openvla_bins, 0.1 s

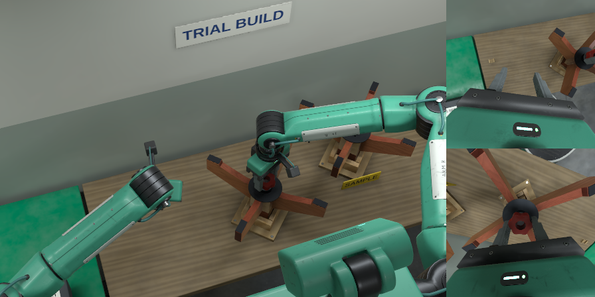R 111 81 1653, -1 60 80, -70 57 -43, 47. L -148 103 1522, 0 11 99, 100 7 -1, 58. Base. Camera 2368, 2 -58 -81

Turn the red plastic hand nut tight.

128 128 128 128 130 130 85 128 128 128 128 128 128 135 128 128 128
